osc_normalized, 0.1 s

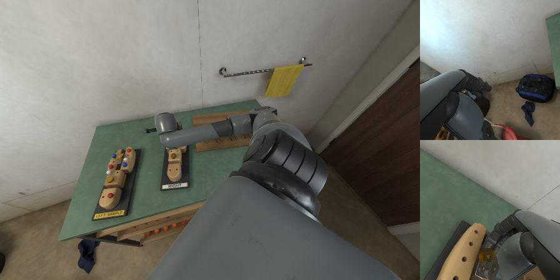R 535 -329 74, 0 2 -100, 62 -78 -2, 17, tips 17 29 123, 25 63 124, 6 62 125, -13 42 57. L 414 443 356, 0 0 -100, -100 0 0, 96, tips 17 13 122, 29 -106 123, 6 -107 125, -18 -107 121. Base. Head -52 50. Camera 97 -61 628, 39 -51 -77, -79 -61 0

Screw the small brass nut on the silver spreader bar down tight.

[0.000, 0.000, 0.000, -0.002, -0.001, -0.201, 0.94, 0.000, 0.000, 0.000, 0.000, 0.000, 0.000, 0.000, 0.000, 0.000, 0.000, 0.000, 0.000, 0.000, 0.000, 0.000, 0.000, 0.000, 0.000, -1.00, 0.000, 0.000, 0.000, 0.000, 0.000, 0.000, 0.000, 0.000, 0.000, 0.000, 0.000, 0.000, 0.000, 0.000, 0.000, 0.000, 0.000]
